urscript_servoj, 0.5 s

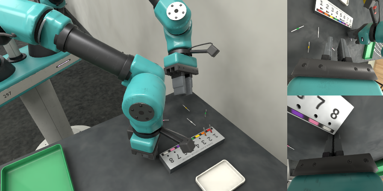R joints -12 70 56 -23 60 10, 813 -104 12, 1 0 -100, 25 -97 0, 2. L joints -7 57 68 35 31 -39, 821 73 104, 43 -61 -66, -38 -79 49, 17. Camera 995 -351 467, -46 62 -64, 83 56 -6
servoj([-0.2030, 1.2289, 0.9711, -0.4013, 1.0413, 0.1662]) # right
rq_move(249) # right
servoj([-0.1172, 0.9910, 1.1849, 0.6166, 0.5406, -0.6887]) # left
rq_move(209) # left

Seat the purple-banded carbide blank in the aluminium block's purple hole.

servoj([-0.2003, 1.2324, 0.9669, -0.4013, 1.0405, 0.1638]) # right
rq_move(255) # right
